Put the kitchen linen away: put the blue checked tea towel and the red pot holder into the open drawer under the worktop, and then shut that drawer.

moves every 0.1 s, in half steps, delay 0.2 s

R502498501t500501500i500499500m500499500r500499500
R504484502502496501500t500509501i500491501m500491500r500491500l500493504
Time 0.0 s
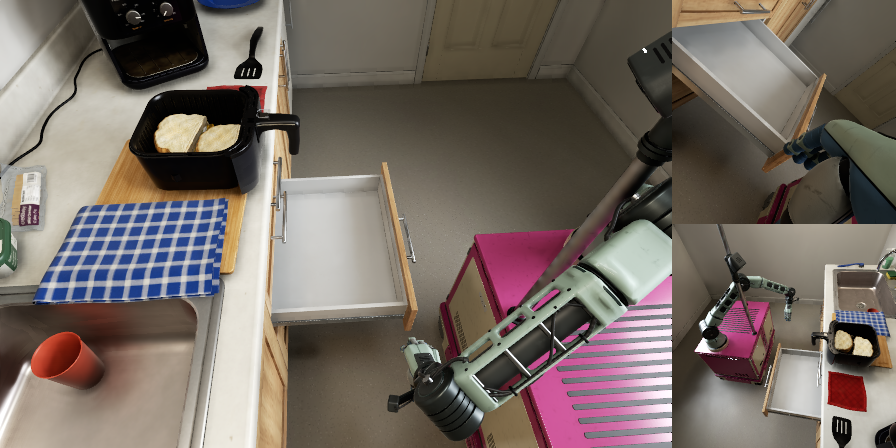C552 R537702314501600500494500600081t513490603i518589604m503590605r489590602l476588586e620607335

R505462503502492501500t500511501i500486501m500488500r500488500l500491504
R510436507503488504500t500513501i500488501m500488500r500489500l501491504
R512412513504482504500t500505500i500495500m500495500r500495500l501493503
R515398514507480504500t500505500i500497500m500495500r500495500
R515392514507478504500t500506500i500498500m500498500
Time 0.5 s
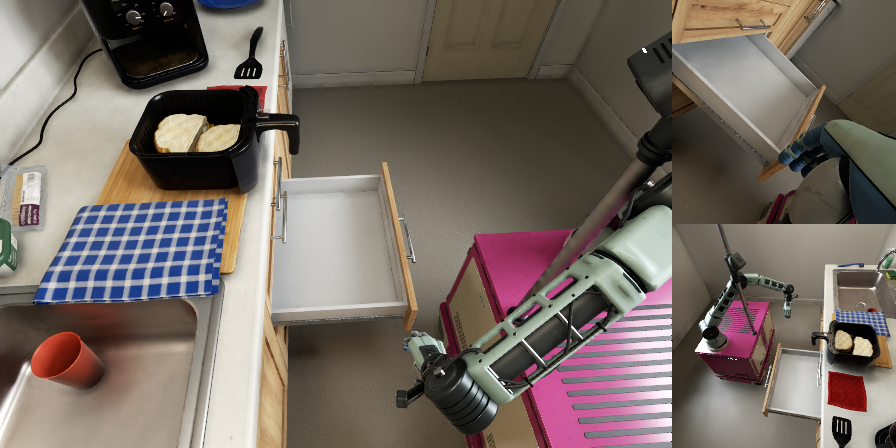C552 R538692315499600502487498599061t513502605i518575606m503577605r490577602l477578590e624602337

R515390514506476505500t501518499i500491500m500495500
R514388516506476505500t500506500i500497500m500498500
R516392517507478504500t500495500i500502500m500499500
R517390515506478505500m500501500
R515390514506478505500
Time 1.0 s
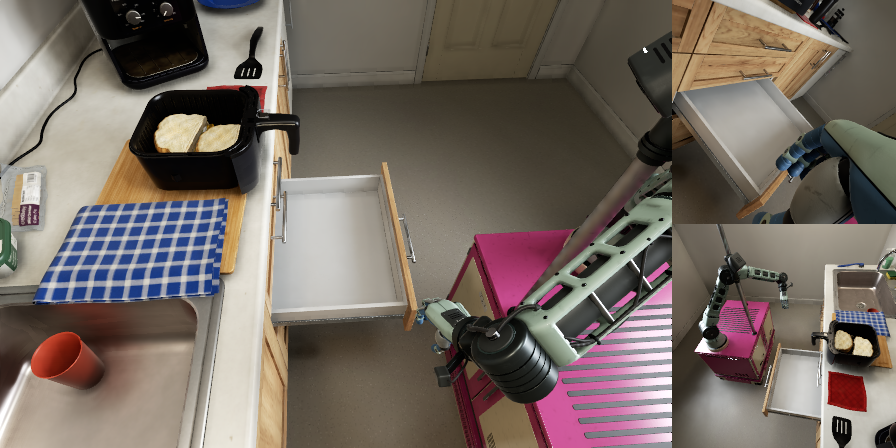C552 R541663319494600507466491594044t513514604i518569606m503572605r490574602l477575592e637586347

R515392514507478504500
R515390514506478505500
R515390514506478505500
R515392514507478504500
R515392514506478505500
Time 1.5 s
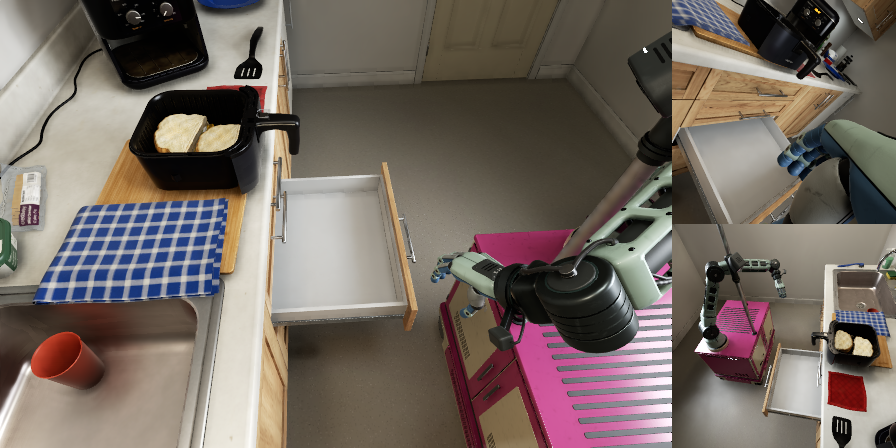C552 R545633324487599511448484584055t513505605i518573606m503573605r490574602l477575592e649575359

R516390517506476505500e540476536
R516390517506476505500
R515390514506478505500e535484529
R514390516508478506500e532486525
R515392514509478504500e524488528
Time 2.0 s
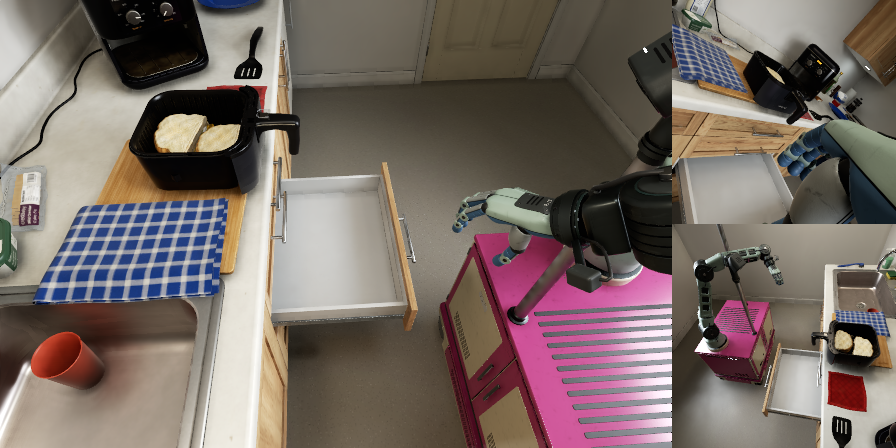C552 R549600329480597513430476568055t513505605i518573606m503573605r490574602l477575592e661567371

R514392516507478504500
R510392521504476504500
R506396528504472504500
R495402542505468503500
R479418559504466500500
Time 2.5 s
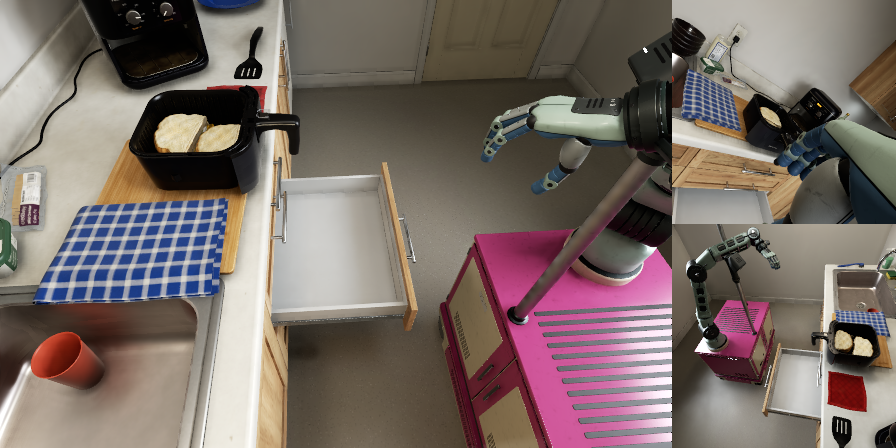C552 R552573333474595514419470551055t513505605i518573606m503573605r490574602l477575592e665565377

R465436574502464496500
R454458582500464496500
R444476589501466494500
R437494589501466494500
R432512582499468493500
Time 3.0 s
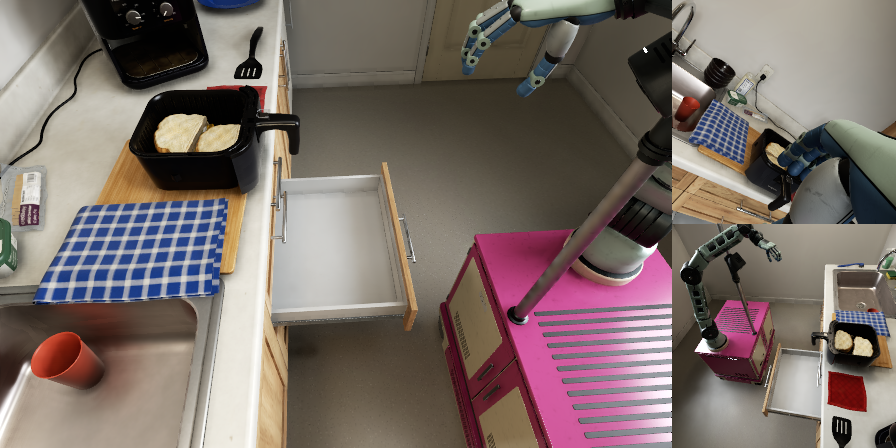C552 R543555352473596507406472521055t513505605i518573606m503573605r490574602l477575592e666563386

R427526575498472495500
R422542557499476497500
R421558541499482497500
R426570519500488500500e451516495
R429578503e459516488
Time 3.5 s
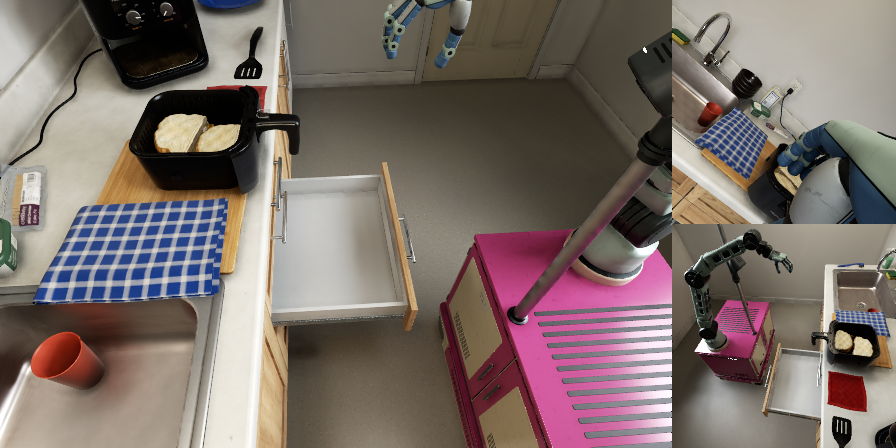C552 R523562372477597499403477496055t513505605i518573606m503573605r490574602l477575592e655565390

R434582489501498503500
R436586486500500504500
R437588484
R437586482500500504500e454520497
R437586482500500504500e451522509
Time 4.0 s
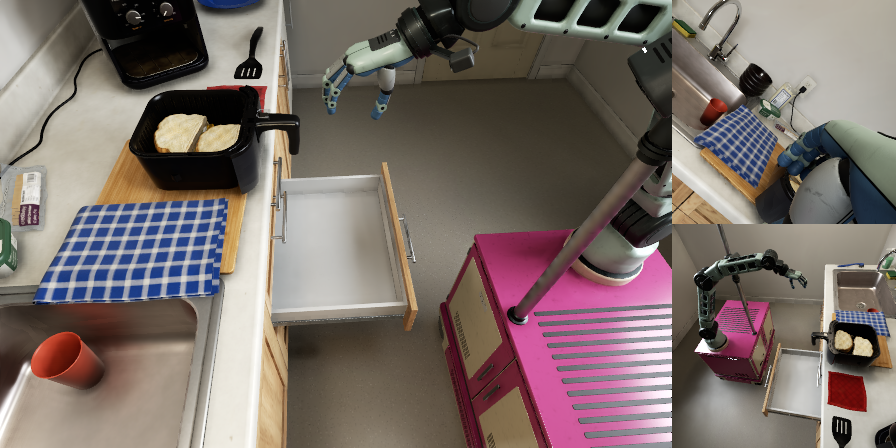C552 R503585372475597498404475492055t513505605i518573606m503573605r490574602l477575592e642570388

R437586484500500504500e446526513
R437584484500500504500e445530504
R437584482498500504500
R440584481498500504500
R443578485500502504500
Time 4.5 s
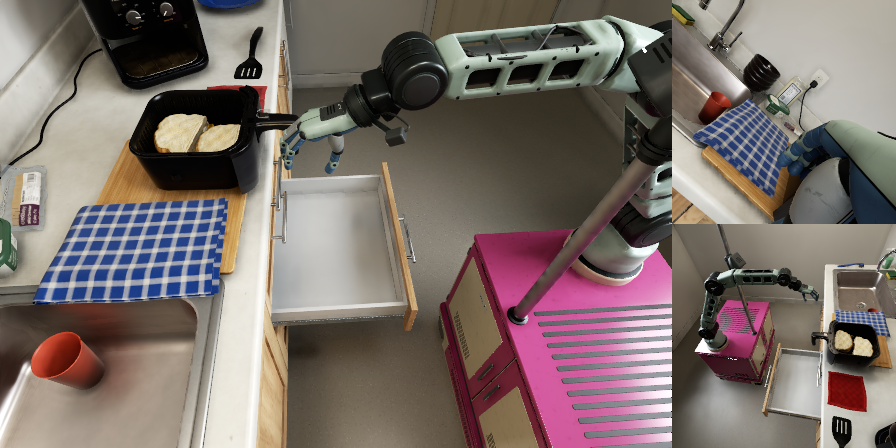C552 R485609367472596498404472492055t513505605i518573606m503573605r490574602l477575592e628577389

R453564487
R465548489501500503500
R483524494
R495508497
hold
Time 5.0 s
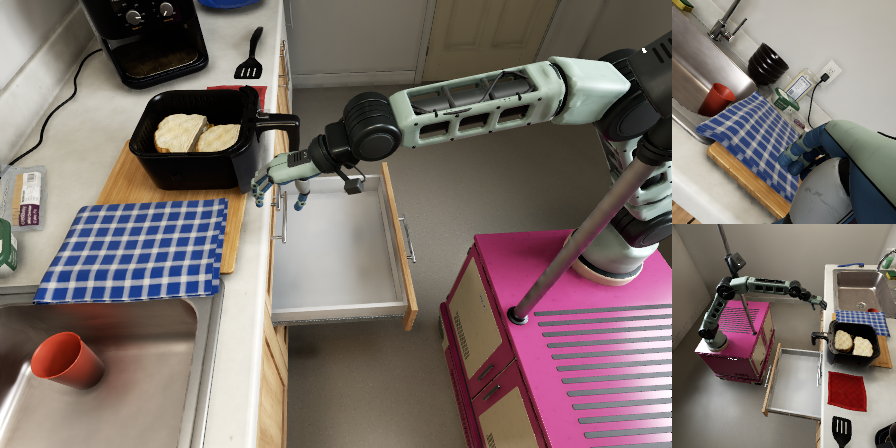C552 R472627364470595498405470492055t513505605i518573606m503573605r490574602l477575592e615586386

hold
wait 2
R504496497
R505494498
hold
hold
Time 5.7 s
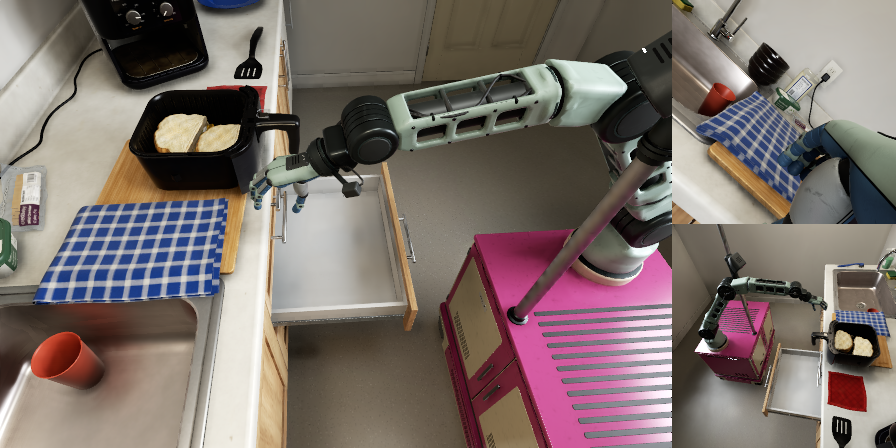C552 R472627364469595498405469492055t513505605i518573606m503573605r490574602l477575592e614587385

Rt502500500
Rt516499499
hold
Rt515499499
Rt513499498
Rt512500498
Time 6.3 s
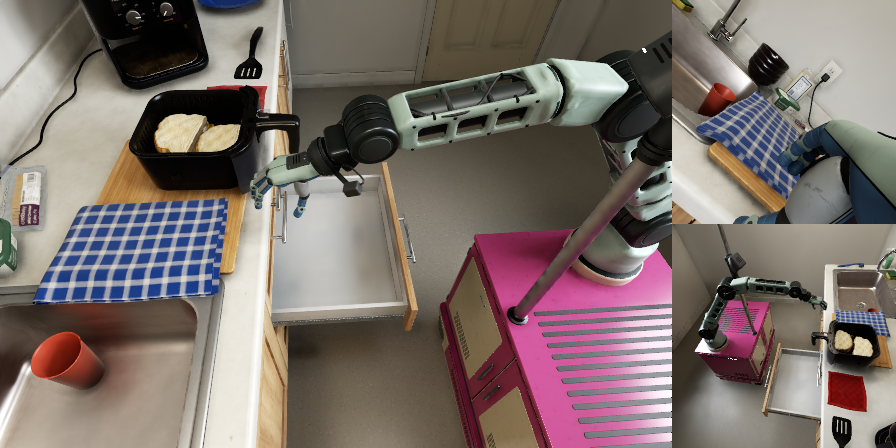C552 R472627364469595498405469492056t527504604i518573606m503573605r490574602l477575592e615586385

Rt512500497
Rt511501497
Rt511501496
Rt511501496
Rt511501495
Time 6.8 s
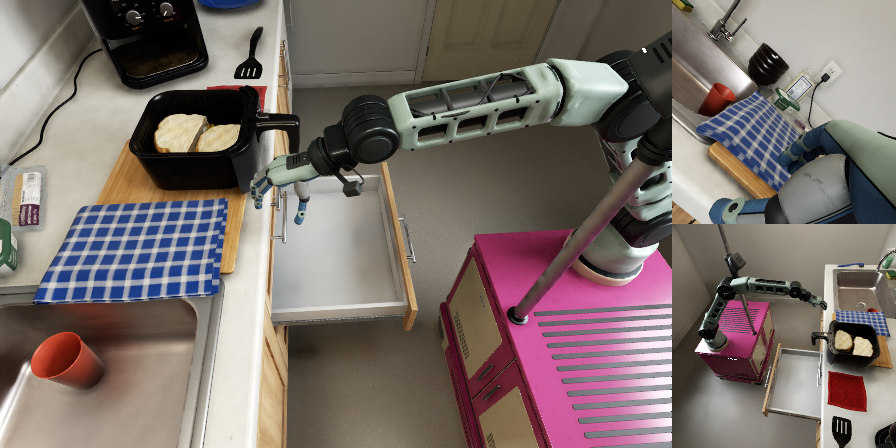C552 R472627364469595498405469492056t547505600i518573606m503573605r490574602l477575592e615586385

Rt510501495
Rt510502494
R499500497499500502500t510502494
R486506497498500504500t510502494
R468516497498500508500t509502494
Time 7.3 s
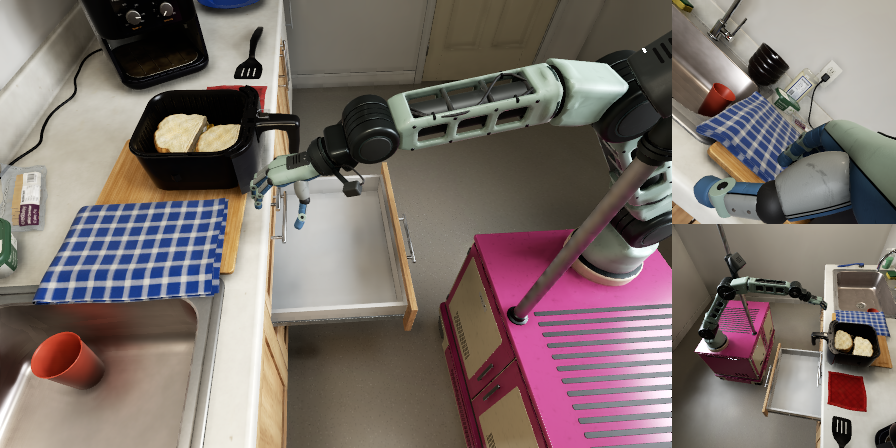C552 R472627364469595498405469492054t562507592i518573606m503573605r490574602l477575592e615586385

R448528496496498513500t509503493
R433536495496498516500t509503492
R424540495496498518500t508503492
R420540494495498520500t508504492
R424544495496498518500t507504492
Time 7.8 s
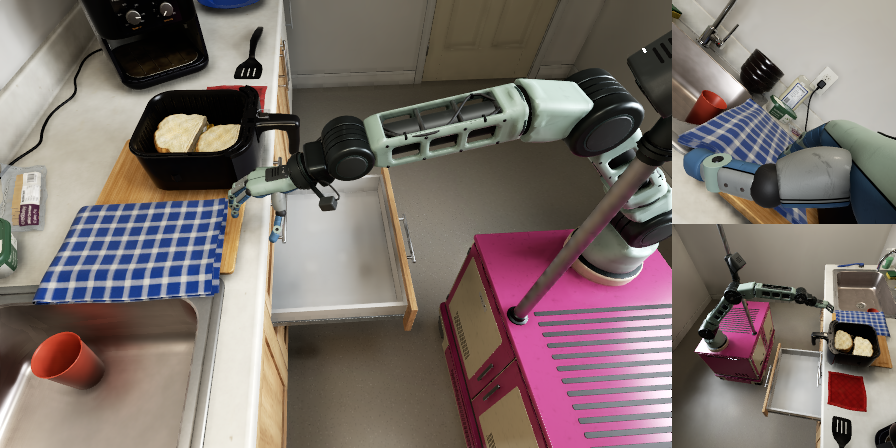C552 R458634363460591495409459492050t577510581i518573606m503573605r490574602l477575592e606594385

R434546494496498513500t507504491
R450544497496498507500t506504491
R465542498t506504490
R477534497t507506488
R486528497501500498500t506506487
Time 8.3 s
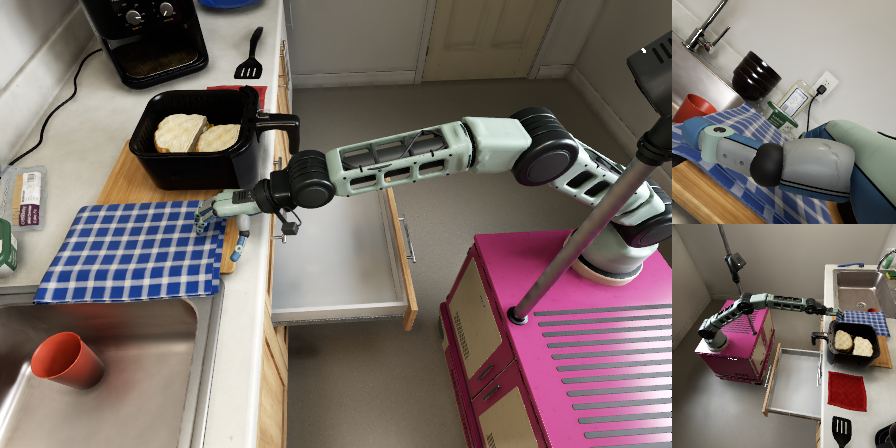C552 R440647362450586490414449493044t588517568i518573606m503573605r490574602l478575591e590613386

R495514497t505506488
R501502498t504505489
Rt503505491
Rt502504492
Rt501503494
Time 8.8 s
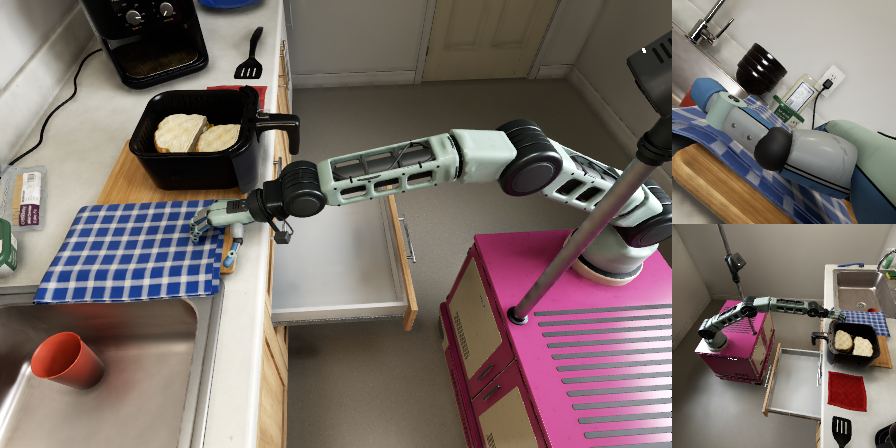C552 R437652362451587491414450493035t597525549i518573606m503573605r490574602l477575592e586619386

R501502498t501502496
R501504498
R503504499t500501499
Rl500501500
Rl500501500
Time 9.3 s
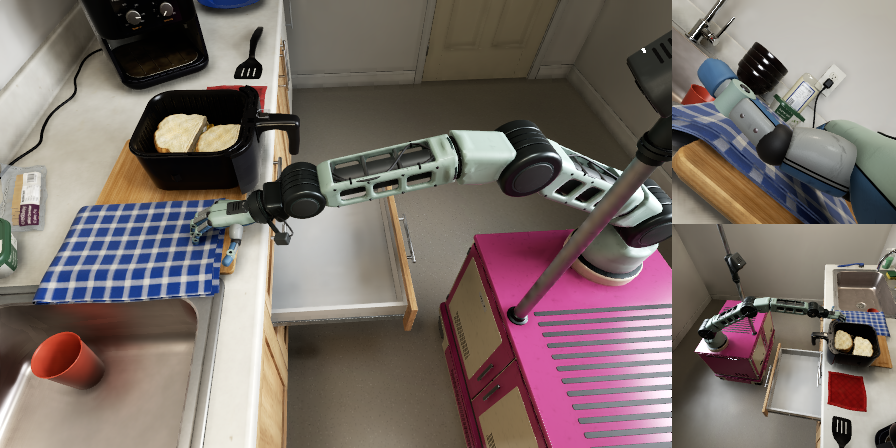C552 R437653362451587491414450493032t599529541i518573606m503574605r490574602l477574592e586619386

hold
Rt500500499
hold
R501498498
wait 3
R501504498
R501506498
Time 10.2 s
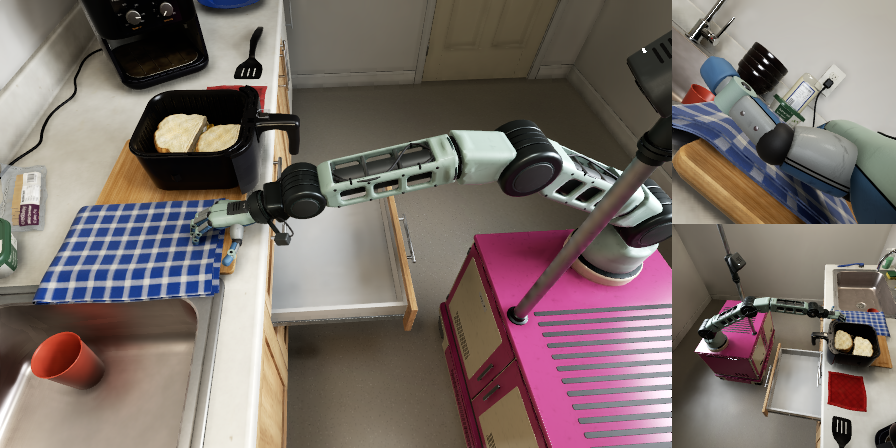C552 R437653362451586491414450493031t599530540i518574606m503574605r490574602l477575591e586619386

R503506499
hold
hold
R521504499
R542504501
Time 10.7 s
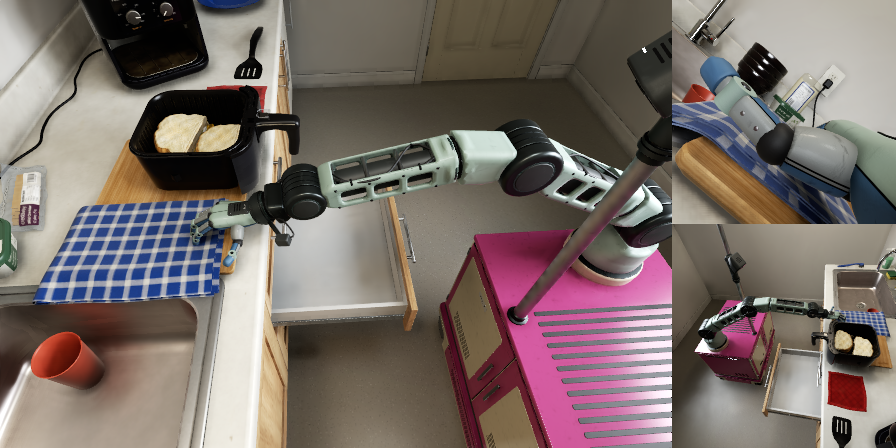C552 R437654362450586491414449493032t599530540i518574606m503575605r490574602l477575592e586619386

R556502504i500497500
R559502503
R562500502
R561502504
R558506505
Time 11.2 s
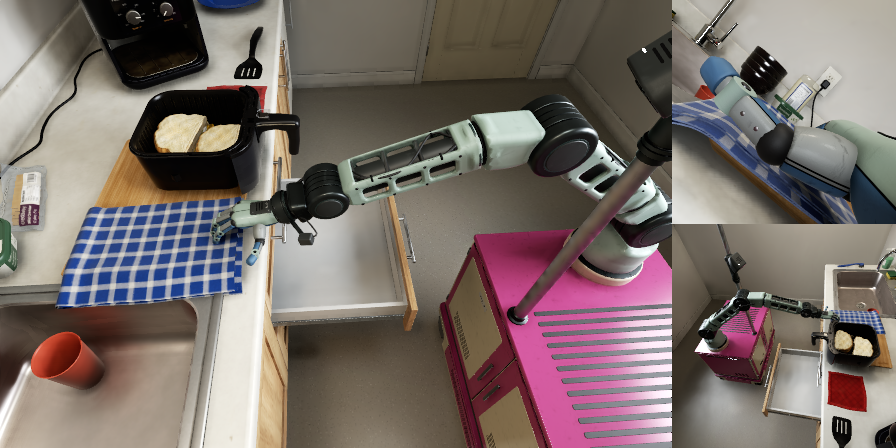C552 R449654362450586491414449493034t599530540i518576605m503577605r490574602l477575592e595606386

R551512501
R543520499500500500500
R536528500500500504500
R535522502499500515500
R536512500500502522500
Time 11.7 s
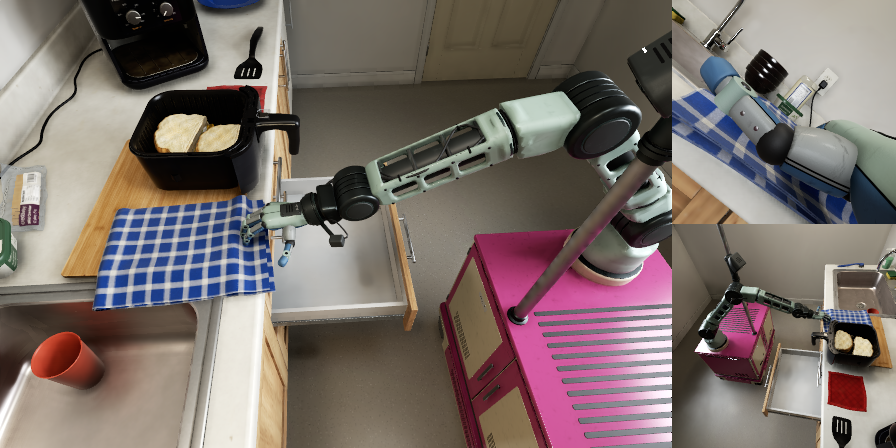C552 R462657363449585491415448493032t599530540i518574605m503576605r490574602l477575592e605595385

R525508499501502516500
hold
hold
hold
R504502500
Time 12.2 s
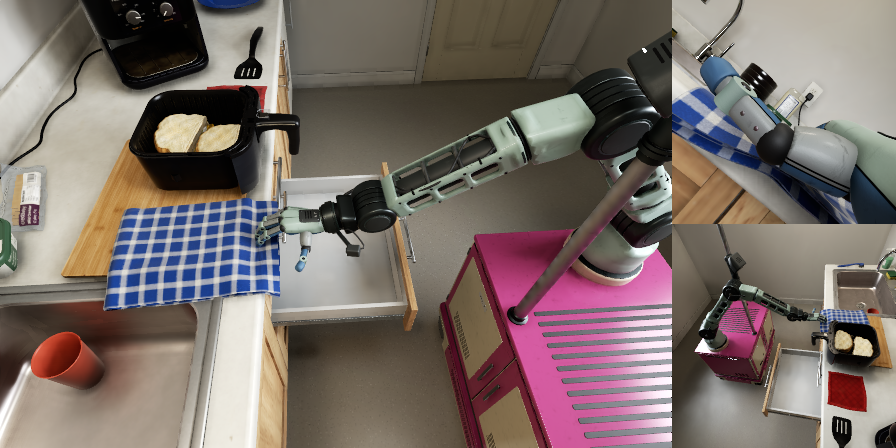C552 R467659363438578491422438493034t599530540i518576605m503576605r490574602l477575592e610592381

R513504500500500504500
R522506500500500509500
R518506500499500506500
hold
R503502499
hold
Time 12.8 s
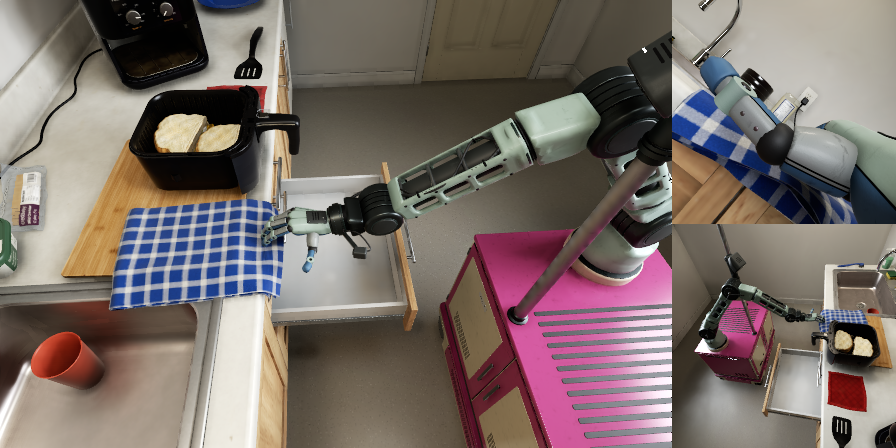C552 R470659364435575491425434494034t599530540i518576605m503577605r490574602l477575592e611590380

hold
R496504498500502513500t498494511i500504500m500503500r500506500l500506498
R490506497501502530500t486482533i500505500m500504500
R488504496501504534500t466475548i500506500m500505500r500505500
R490500497500504531500t443476548i500502500m500502500e477524493
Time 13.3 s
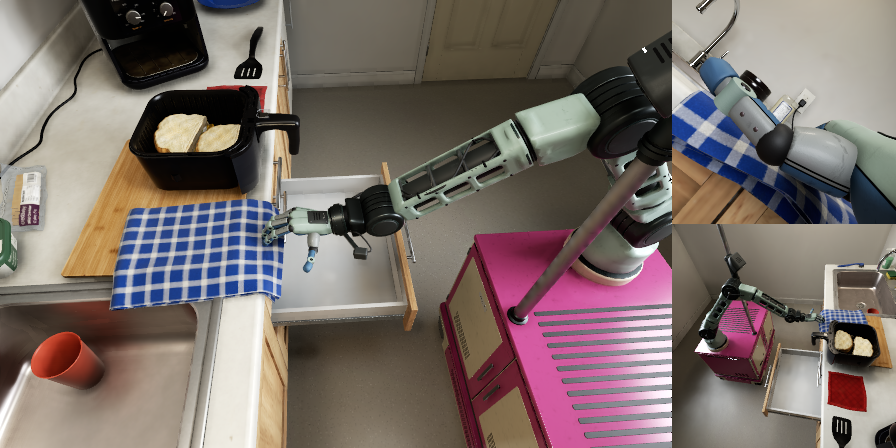C552 R470660364432572491428431494035t599528543i518576605m503577605r489575602l477576591e611591379

R496500498501502521500t431486532m500499500e483516503
Ri500498500m500499500
Rt472500504
hold
Rt495500500
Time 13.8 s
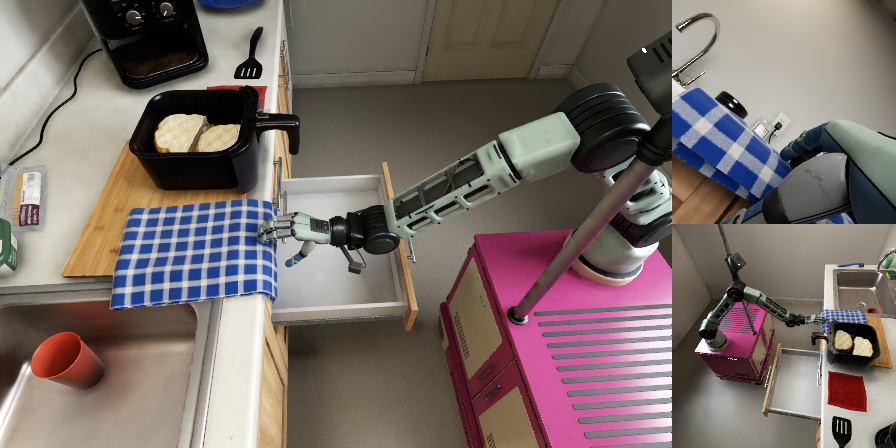C552 R467660363417556493444417495069t521499605i518580605m503580605r489580602l476579590e606596377

Rt497500500
hold
hold
R490496497499500515500
R479494496496500530500
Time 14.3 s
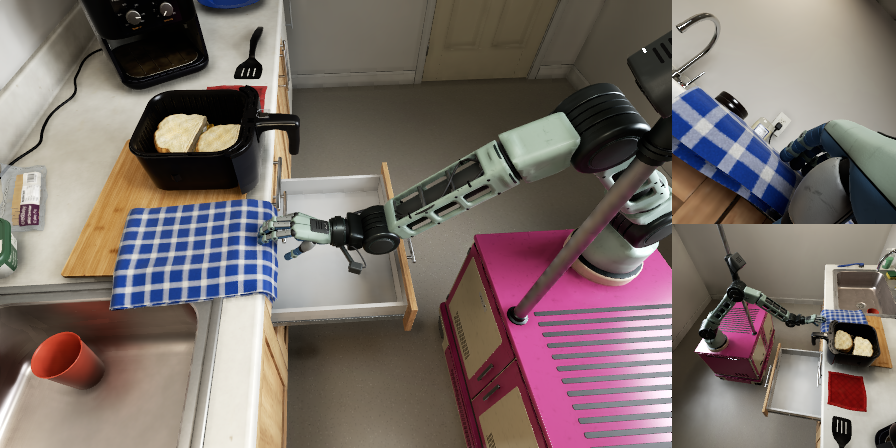C552 R467660363417556493444417495068t513499605i518579605m503580605r489580602l477578591e606596377

R477496497496500530500
R479494498498500526500
R487494500499500515500
hold
hold
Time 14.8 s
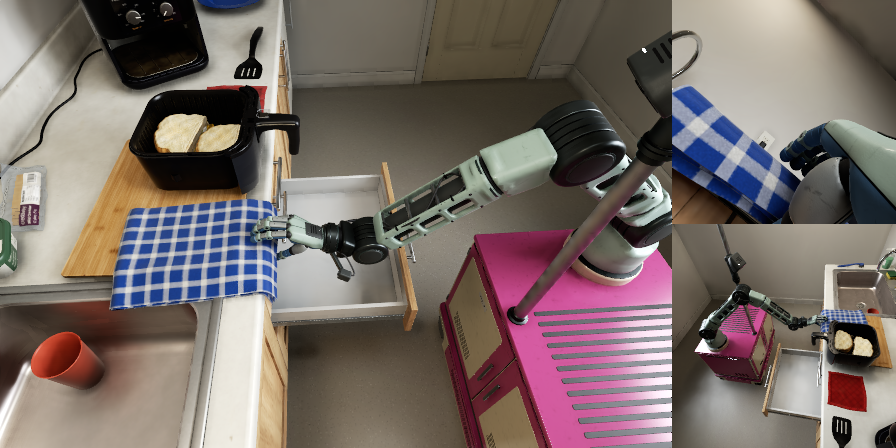C552 R462659363408538492462407497068t513499605i518579605m503580605r489580602l477578591e599604376

hold
R504498497t499503500i500495500m500495500r500496500l500494501
R505498498501500498500
R507494499500500496500i500495500m500495500r500496500l500495501
R509490500500500496500t500502499i500495500m500495500r500495500l499499499
R512490499500500496500i500495500m500495500l499501499
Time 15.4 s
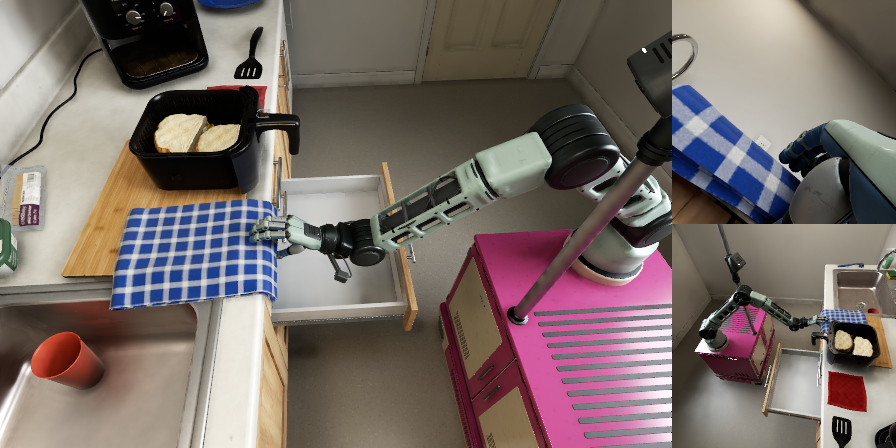C552 R461659363407537492464407497062t512501605i518576605m503576605r489577602l478572593e599604376

R510490498t500503500i500495500m500495500r500495500l499502498
R505488498502500496500t500505500i500495500m500495500r500495500
R504490500502500496500t500506500i500495500m500495500r500495500
R504490500500500496500i500495500m500495500r500495500l500498499
R504490500t500505500i500495500m500495500r500495500l500495500
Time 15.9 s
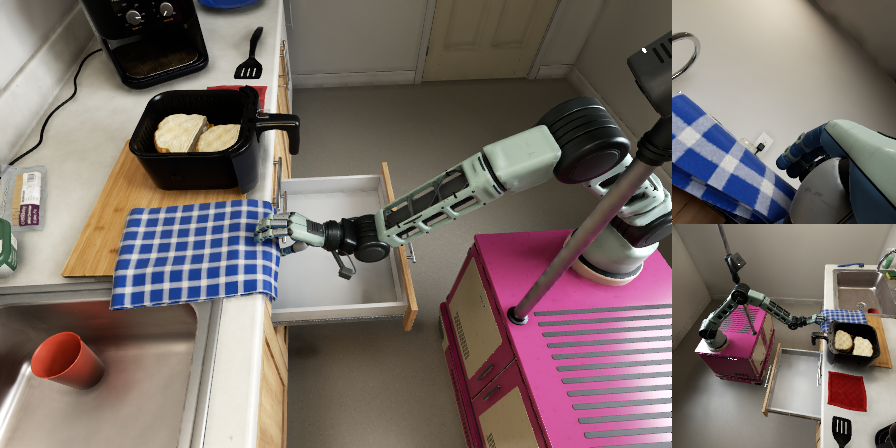C552 R463656363409541492460409496049t512506605i518567605m504568605r490569602l477570592e602601377

R504488500499500497500t500505500i500495500m500495500r500495500l500494500
R504490500500500496500t500505500i500495500m500495500r500495500l500494500
Rt500505500i500495500m500495500r500495500l500494500
R504494497502500496500t500505500i500495500m500495500r500495500l500494500
R505494498t500505500i500495500m500495500r500495500l500495500
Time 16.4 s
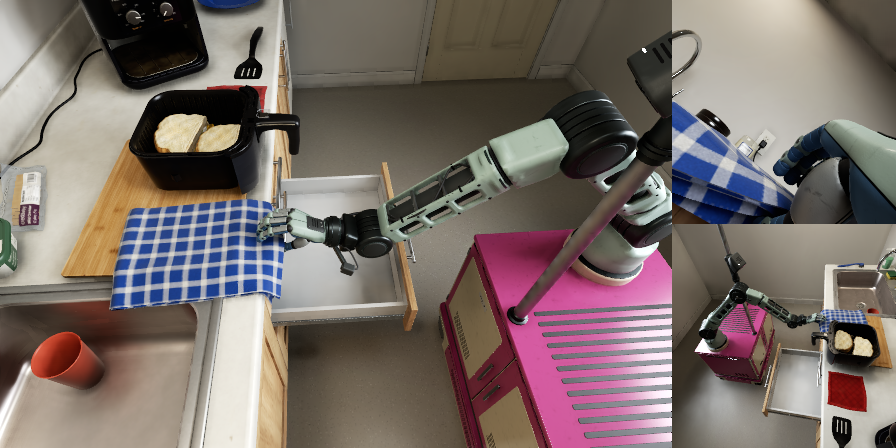C552 R464655363410544492456410497036t513512604i518560605m504561605r490562602l477564591e603599377

R505492498500500496500t500505500i500495500m500495500r500495500l500495500
R504494500t500505500i500495500m500495500r500494500l500495500
R504494500501500498500t500505500i500494500m500495500r500494500l500495500
R504494500502500496500t500505500i500494500m500495500r500494500l500496500
R505494498500500496500t500505500i500494500m500494500r500494500l500495500
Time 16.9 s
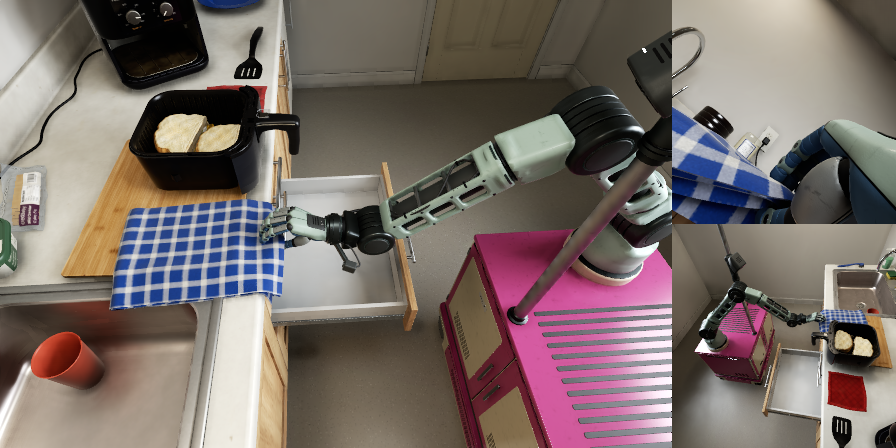C552 R465654363412547492453412496020t513520605i518552606m504553605r490553602l477554591e605597378

R505494498500500496500t500505500i500494500m500494500r500494500l500496500
Rt500505500i500494500m500494500r500494500l500495500
Rt500505500i500493499m500494500r500494500l500495500
Rt500506500i500494498m500494500r500494500l500495500
Rt500507499m500494499r500495499l500495500
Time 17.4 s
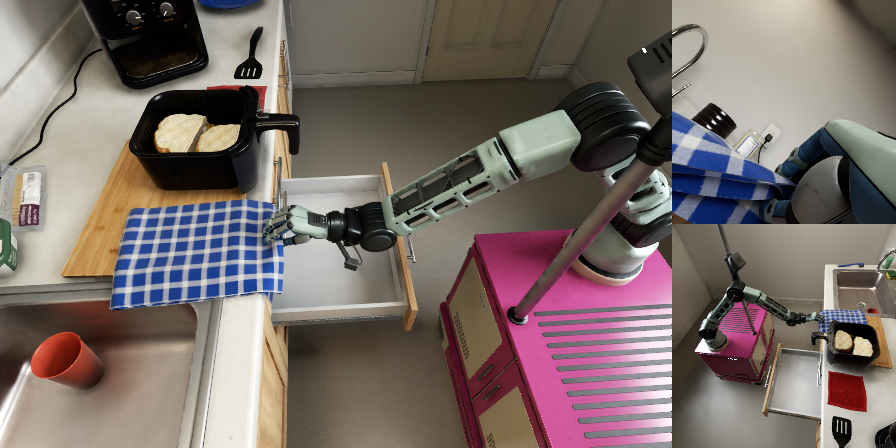C552 R465653363414550493451413496006t513526605i518544606m504545606r489545603l477548592e606596378

R503496499501500498500t501510497i499495498m500497498l501495500
R513482502500500496500t503525490i498487494m501493495
R528466503499498493500t505536481i497480490m501490494
R542448505501498489500t506538478i497478488m501488493l500499500
R553436511504498484500
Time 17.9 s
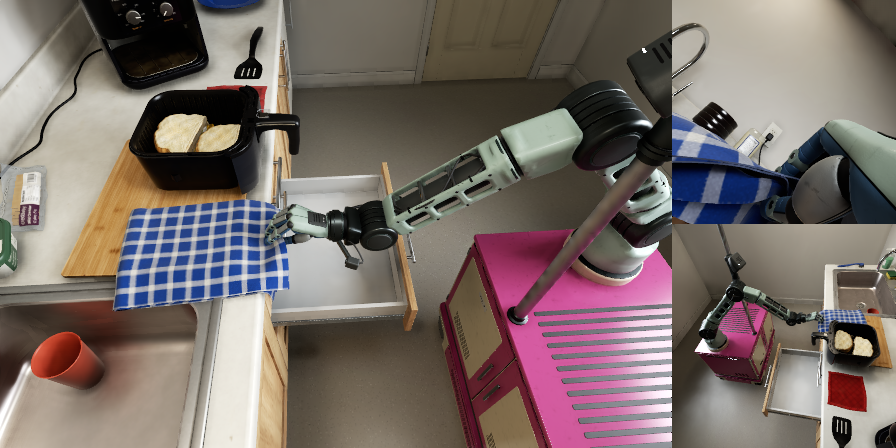C552 R466652363414551493449414496001t512528605i518542605m504541606r489539602l477541592e607594378

R562432515503498481500
R569436519502500479500t505535479
R573440523501502476500
R577444530502502474500
R577450534504502475500
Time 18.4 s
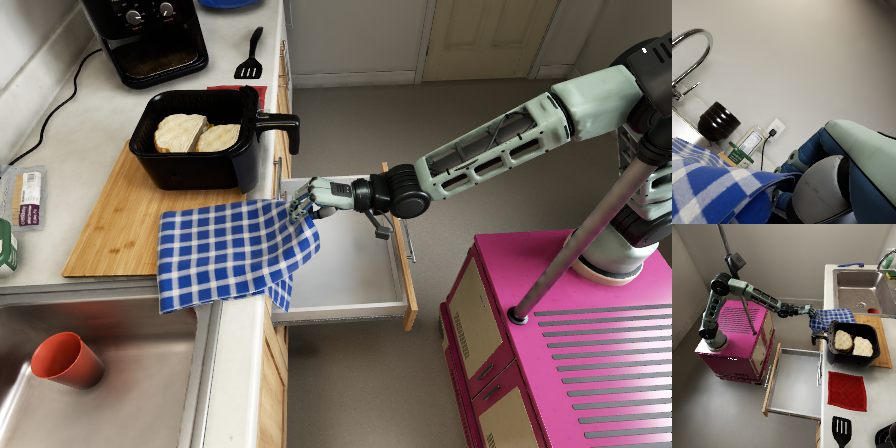C552 R481637367423563492437423494000t513532604i518543606m503541606r489538602l477540592e626579384

R577452534504504475500
R573458532501504476500
R566462529502502479500i496477488
R551472523502502483500
R534478513501502489500
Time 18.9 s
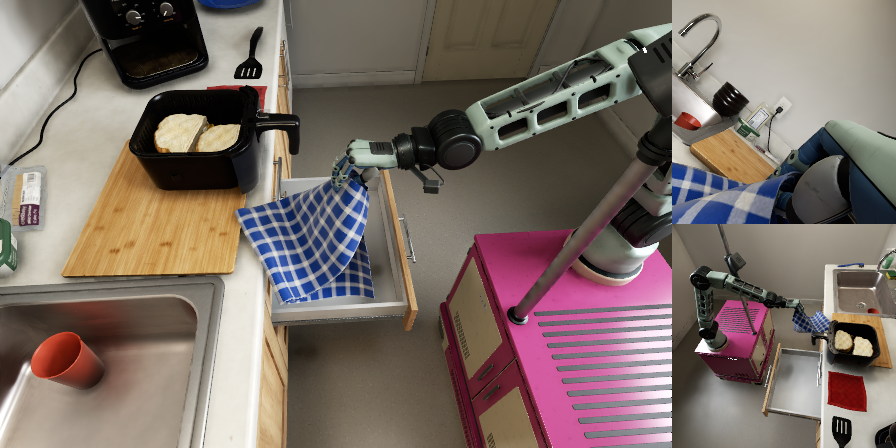C552 R502624376439579495421439494000t513532604i518543606m503541606r489538602l477540592e649567391

R519488507501502494500t505536479i496477487
R506494501
hold
hold
hold
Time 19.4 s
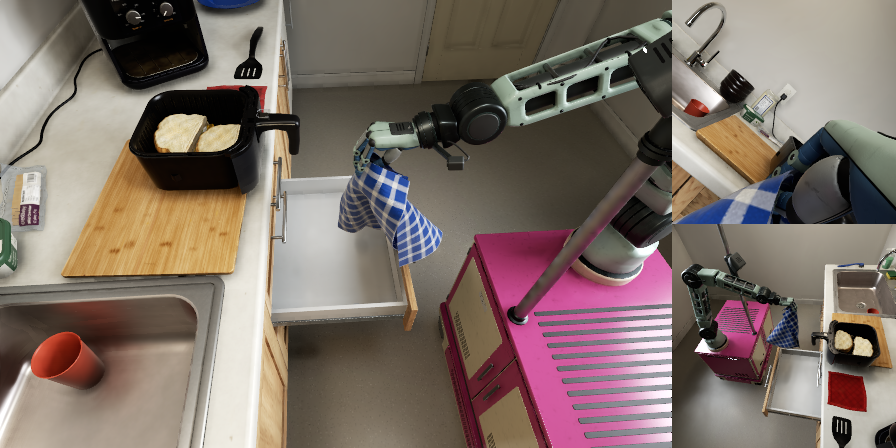C552 R510620379447585497415447495000t513532604i519543606m502541606r489538602l477540592e657565392

hold
hold
hold
hold
hold
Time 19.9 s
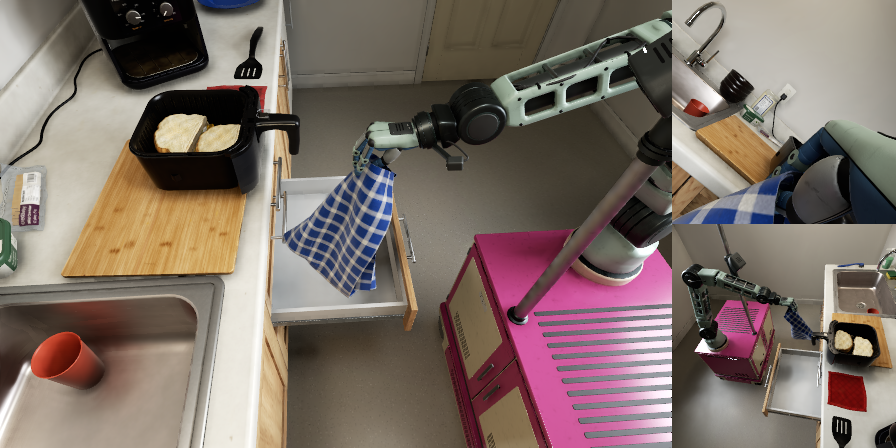C552 R510620379447585497415447495000t513533604i519543606m502541606r489538602l477540592e657565392

hold
hold
hold
hold
hold
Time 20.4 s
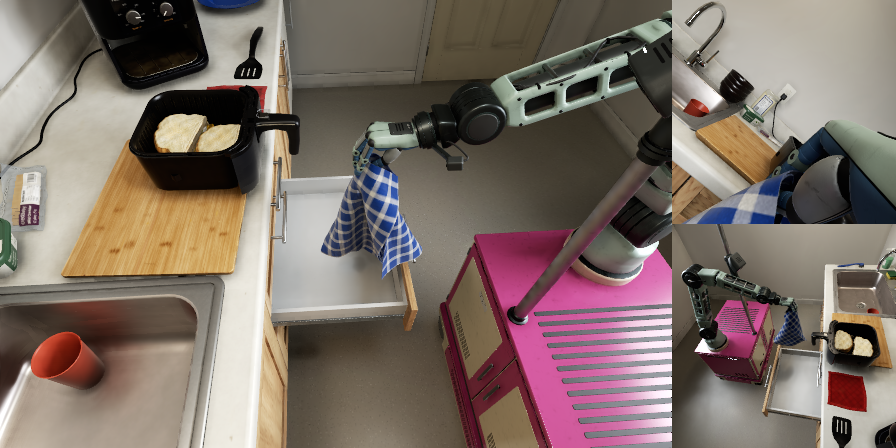C552 R510620379447585497415447495000t513533604i519543606m502541606r489538602l477540592e657565392

hold
hold
hold
hold
hold
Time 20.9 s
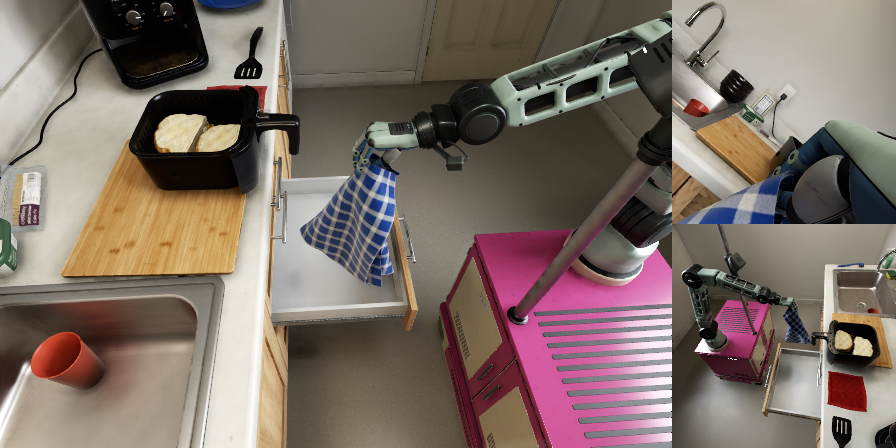C552 R510620379447585497415447495000t513533604i519543606m502541606r489538602l477540592e657565392

hold
hold
hold
hold
hold
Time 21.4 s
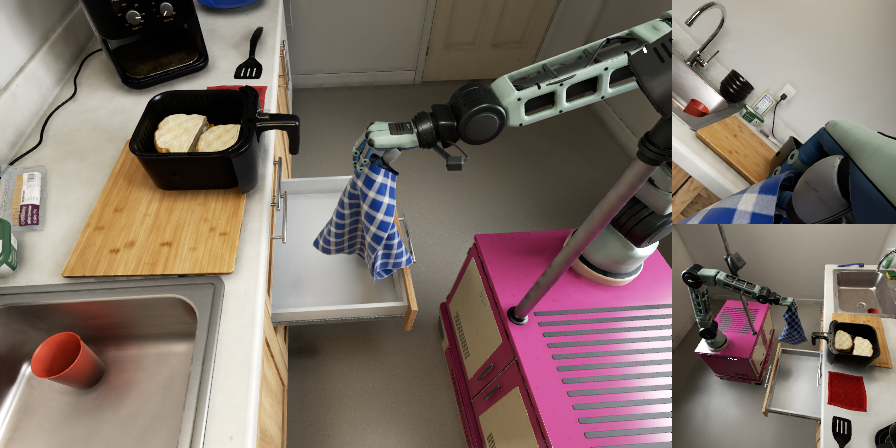C552 R510620379447585497415447495000t513533604i519543606m502541606r489538602l477540592e657565392

hold
hold
hold
hold
hold
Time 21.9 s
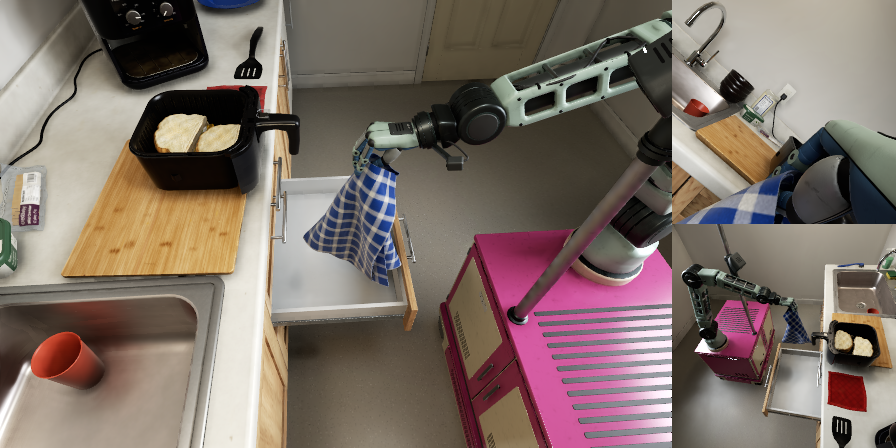C552 R510620379447585497415447495000t513533604i519543606m502541606r489538602l477540592e657565392

hold
hold
hold
hold
hold
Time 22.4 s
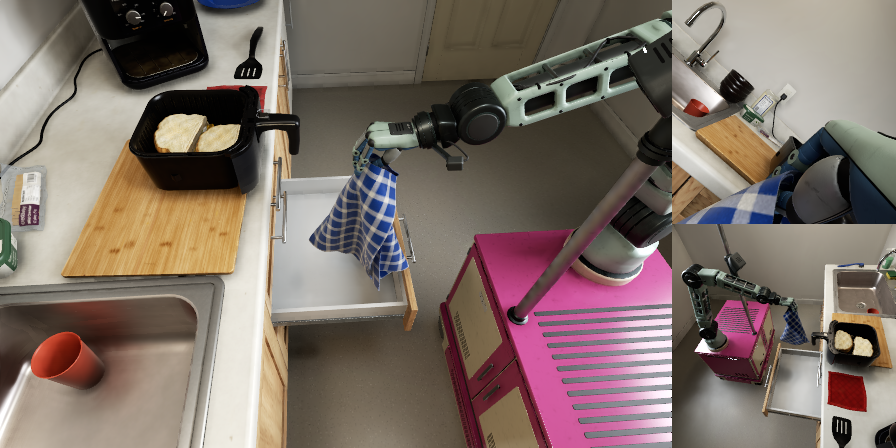C552 R510620379447585497415447495000t513533604i519543606m502541606r489538602l477540592e657565392

hold
hold
R492512512499500497500
R485528526501500494500
R478542540501500489500
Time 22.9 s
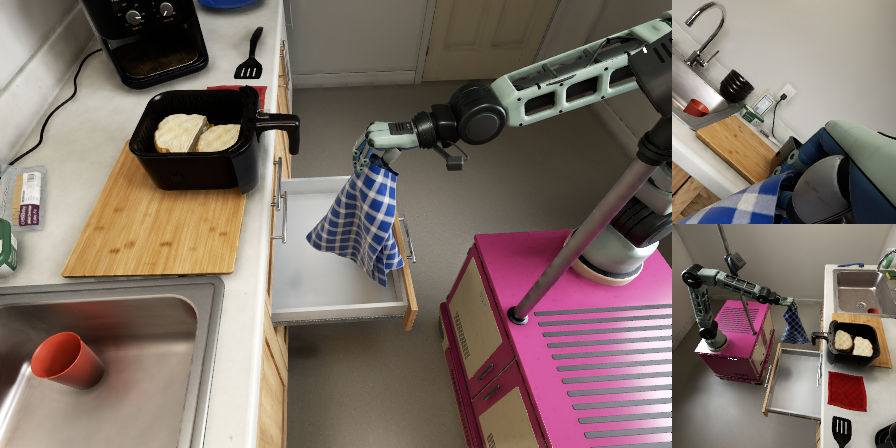C552 R510620379447585497415447495000t513533604i519543606m502541606r489538602l477540592e657565392

R474550543501500489500
R469560554502500487500
R466564555500500487500
R461572559500500487500
R461578552500500487500
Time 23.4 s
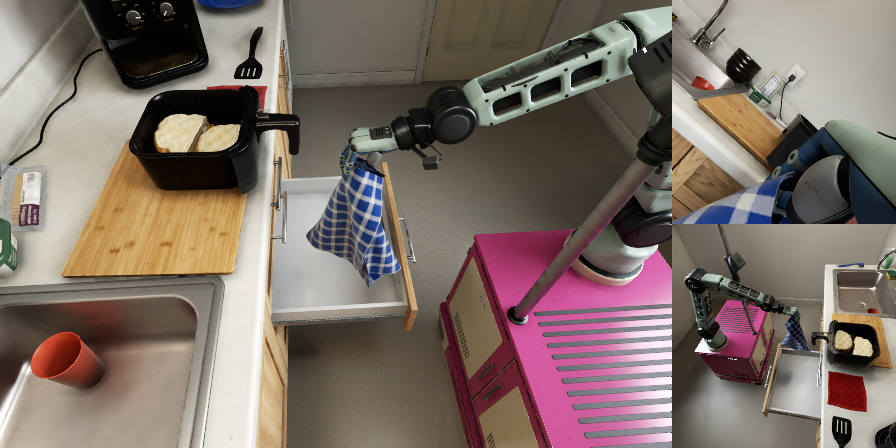C552 R503635392456590498410456495000t513533604i519543606m502541606r489538602l477540592e643569404

R459580542501500489500
R459582533502500492500
R457586523501500494500
R456590516500500496500
R460590509500500496500
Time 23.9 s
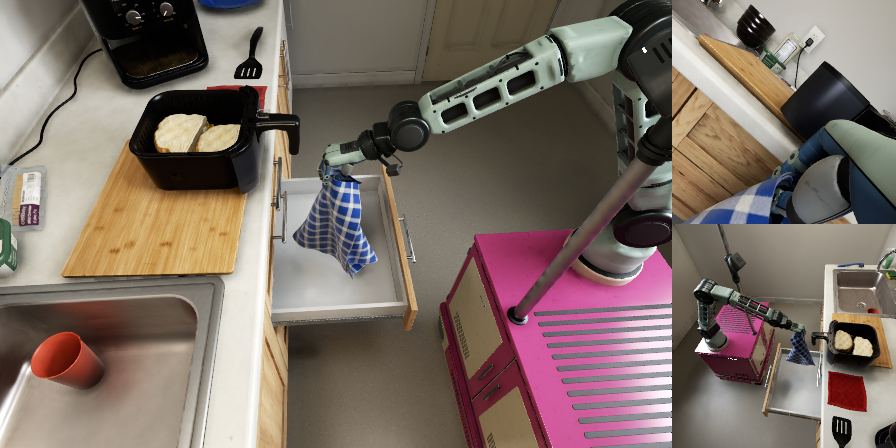C552 R493655404465594498406465494000t513533604i519543606m502541606r489538602l477540592e629577412

R465592507
R482592504502500496500
R504590504501500494500
R525588504500500491500
R542584505500500491500
